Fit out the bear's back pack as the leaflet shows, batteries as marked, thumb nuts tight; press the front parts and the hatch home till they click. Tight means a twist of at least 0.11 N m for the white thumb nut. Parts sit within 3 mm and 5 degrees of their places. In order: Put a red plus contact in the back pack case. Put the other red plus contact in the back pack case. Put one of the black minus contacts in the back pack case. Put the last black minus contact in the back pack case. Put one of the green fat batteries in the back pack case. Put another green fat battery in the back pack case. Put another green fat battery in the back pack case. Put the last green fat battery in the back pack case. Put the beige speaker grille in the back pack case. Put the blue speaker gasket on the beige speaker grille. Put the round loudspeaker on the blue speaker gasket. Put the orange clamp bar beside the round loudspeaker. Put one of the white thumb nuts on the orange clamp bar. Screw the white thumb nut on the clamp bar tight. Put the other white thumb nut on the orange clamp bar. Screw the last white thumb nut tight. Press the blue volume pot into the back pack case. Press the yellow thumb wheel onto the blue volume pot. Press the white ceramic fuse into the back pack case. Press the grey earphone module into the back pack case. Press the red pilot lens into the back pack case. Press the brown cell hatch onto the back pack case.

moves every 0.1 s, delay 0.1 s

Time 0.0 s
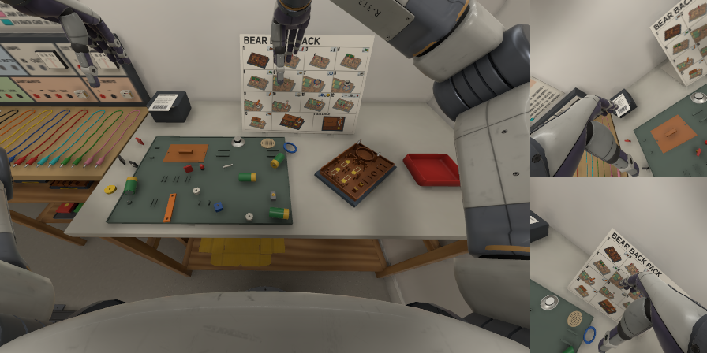C551 R508543371500600500500500600096t515488623i521606624m504606625r487607622l472604602e580526317 L416537355500600500500500400096t515512623i521394624m504394625r487393622l472396602e380552294 E500552

hold
B500499496
B500496487
B500492473
B500488460
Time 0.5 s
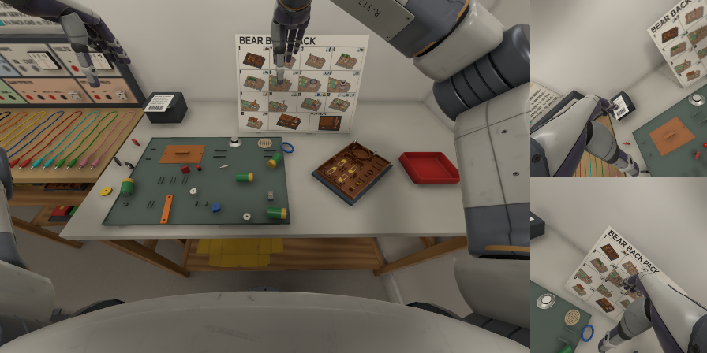C551 R508543371500600500500500600096t515488623i521606624m504606625r487607622l472604602e579526318 L416537356500600500500500400096t515512623i521394624m504394625r487393622l472396602e379552293 E500552

B501485448
B501482440
B502481433
B504479428
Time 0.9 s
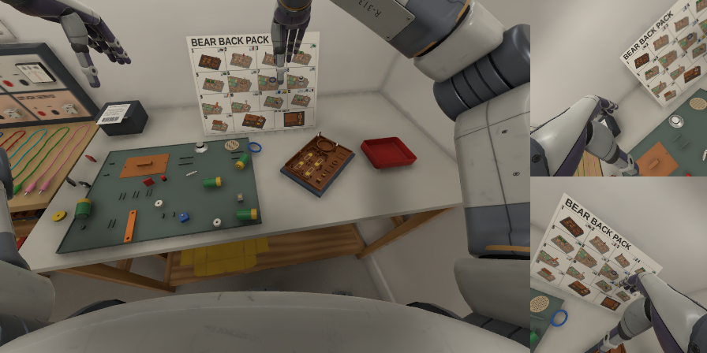C551 R508543371500600500500500600096t515488623i521606624m504606625r487607622l472604602e576526318 L416537355500600500500500400096t515512623i521394624m504394625r487393622l472396602e377552291 E500552

B505478426
B506479427
B506481429
B507483435
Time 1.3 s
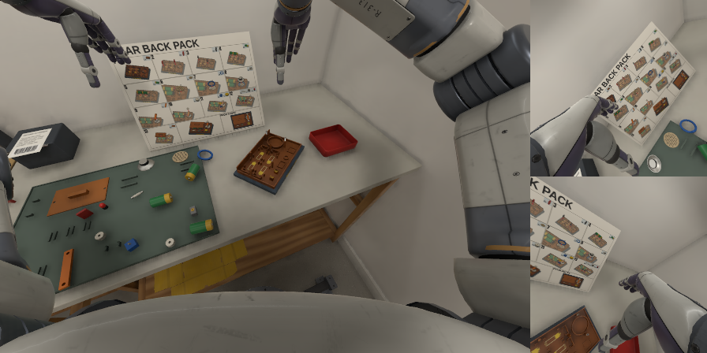C551 R508543371500600500500500600096t515488623i521606624m504606625r487607622l472604602e576526318 L416537355500600500500500400096t515512623i521394624m504394625r487393622l472396602e376552290 E500552

B507485444
B506488454
B505491465
B504495477
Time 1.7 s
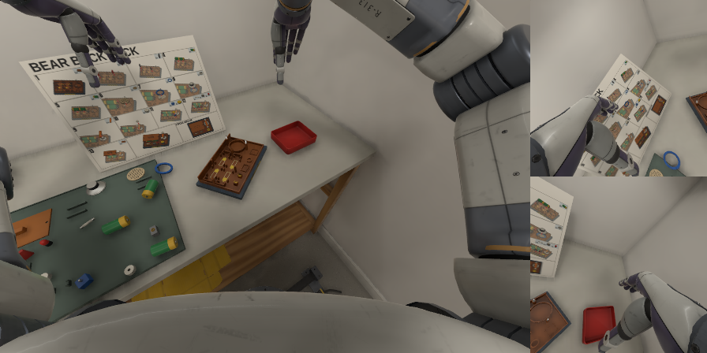C551 R508543371500600500500500600096t515488623i521606624m504606625r487607622l472604602e578526317 L416537355500600500500500400096t515512623i521394624m504394625r487393622l472396602e378552292 E500552

hold
hold
hold
hold
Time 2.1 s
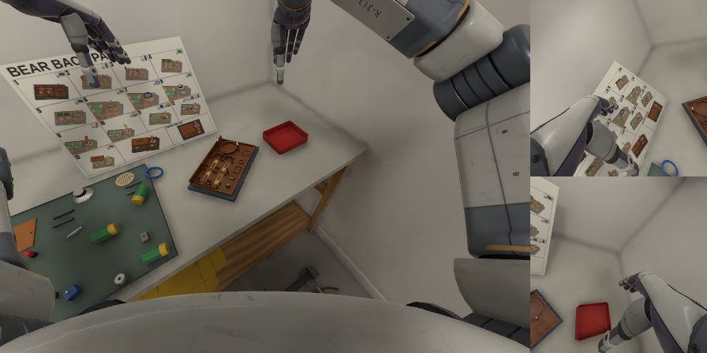C551 R508543371500600500500500600096t515488623i521606624m504606625r487607622l472604602e580526317 L416537355500600500500500400096t515512623i521394624m504394625r487393622l472396602e380552294 E500552

hold
hold
hold
hold
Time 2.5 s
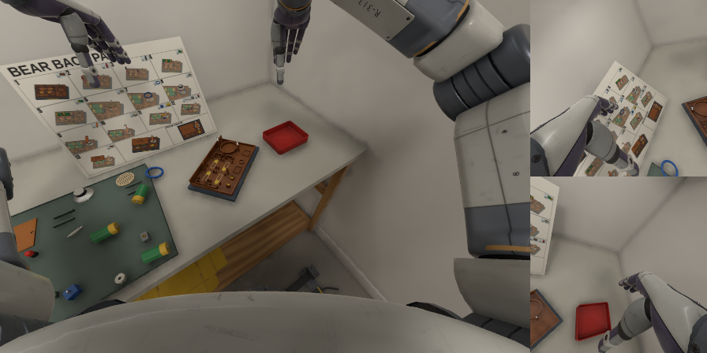C551 R508543371500600500500500600096t515488623i521606624m504606625r487607622l472604602e580526317 L416537355500600500500500400096t515512623i521394624m504394625r487393622l472396602e380552294 E500552

hold
hold
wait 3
R500501500e502498500 L500501500e498498497
Re502496501 Le497497496
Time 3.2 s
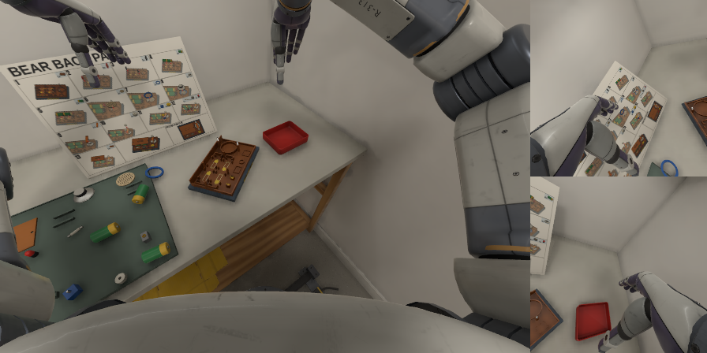C551 R508543371500600500500500600096t515488623i521606624m504606625r487607622l472604602e580526317 L416537355500600500500500400096t515512623i521394624m504394625r487393622l472396602e380552294 E500552

Re503495501 Le497496495
Re503495501 Le496496495
Re503494501 Le496495494
Re503493501 Le496494493
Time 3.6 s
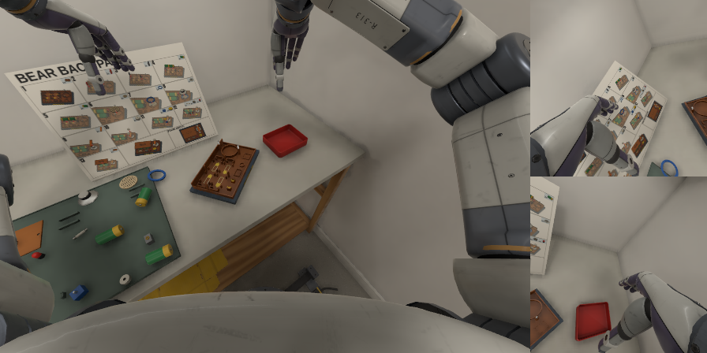C551 R508547371500600500500500600096t515488623i521606624m504606625r487607622l472604602e581528317 L416542356500600500500500400096t515512623i521394624m504394625r487393622l472396602e378555292 E500552

Re504492501 Le495493492
Re504492501 Le495492491
Re504491501 Le494491491
Re504491501 Le495490490
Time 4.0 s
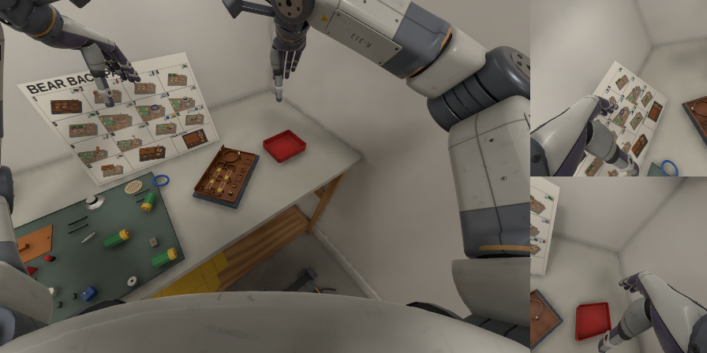C551 R508554371500600500500500600096t515488623i521606624m504606625r487607622l472604602e582532317 L416549356500600500500500400096t515512623i521394624m504394625r487393622l472396602e377559289 E500552

Re504490501 Le494489490
Re503490501 Le495489489
Re503489501 Le495488489
Re503489500 Le495487488
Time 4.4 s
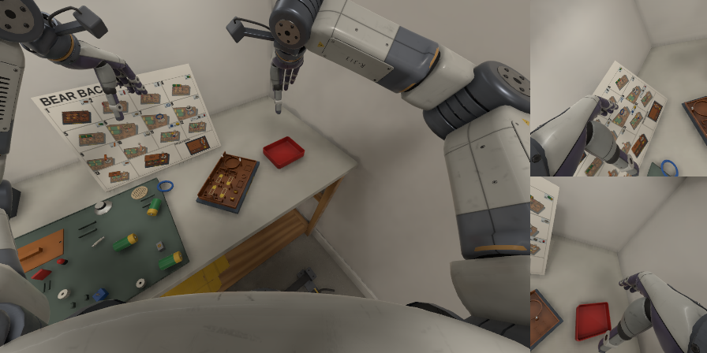C551 R508563371500600500500500600096t515488623i521606624m504606625r487607622l472604602e584537318 L416557356500600500500500400096t515512623i521394624m504394625r487393622l472396602e374563285 E500552

Re503488500 Le494486488
R500501500e503490500 Le496487490
Re502490500 Le496487490
Re502490500 Le496486490
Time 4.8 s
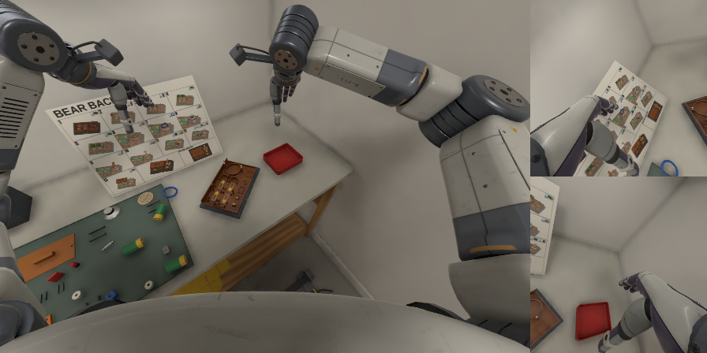C551 R508572371500600500500500600096t515488623i521606624m504606625r487607622l472604602e585541318 L416566356500600500500500400096t515512623i521394624m504394625r487393622l472396602e372567281 E500552

R500500500e502490500 Le496487490
Re502490500 Le497487491
Re501490500 Le497486491
Re501491500 Le497486491
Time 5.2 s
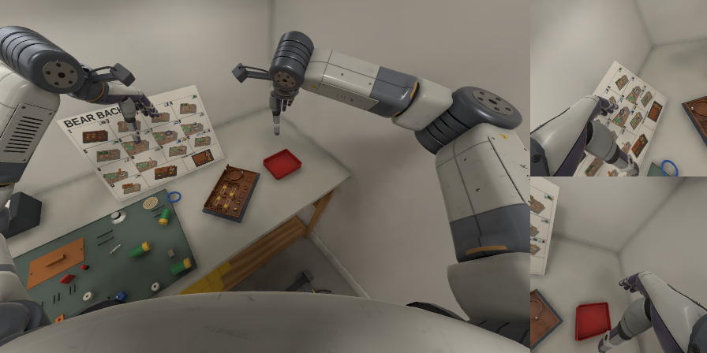C551 R508580371500600500500500600096t515488623i521606624m504606625r487607622l472604602e586546318 L416575356500600500500500400096t515512623i521394624m504394625r487393622l472396602e371570277 E500552

Re501490500 L500500500e498486491
Re501490499 Le498484491
Re501490499 Le497484491
Re501492499 Le498487493
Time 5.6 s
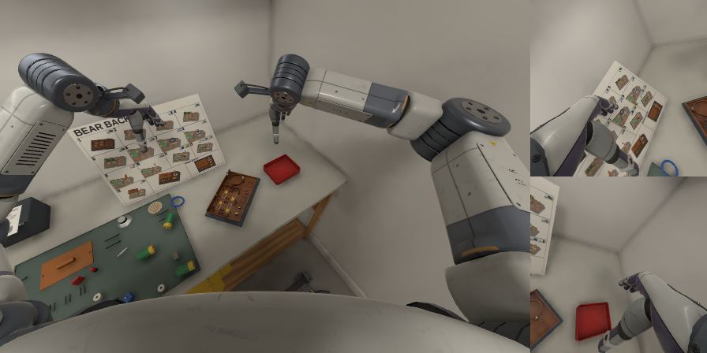C551 R508589371500600500500500600096t515488623i521606624m504606625r487607622l472604602e586550318 L416583356500600500500500400096t515512623i521394624m504394625r487393622l472396602e370572273 E500552

R500499500e501494500 Le499491496
Re500495500 L500499501e499493497
Le500494499
hold
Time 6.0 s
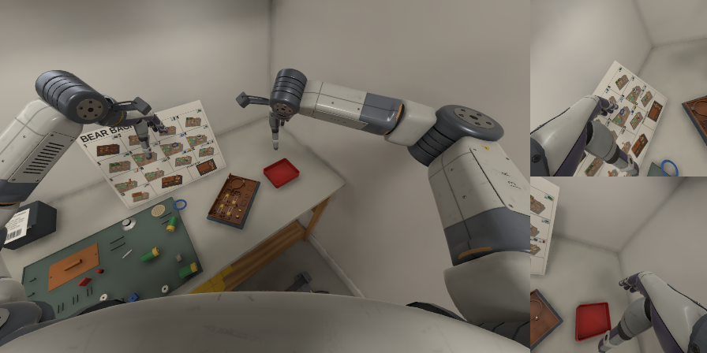C551 R508594371500600500500500600096t515488623i521606624m504606625r487607622l472604602e587553317 L416589356500600500500500400096t515512623i521394624m504394625r487393622l472396602e369573271 E500552

hold
hold
hold
E503501
E520503
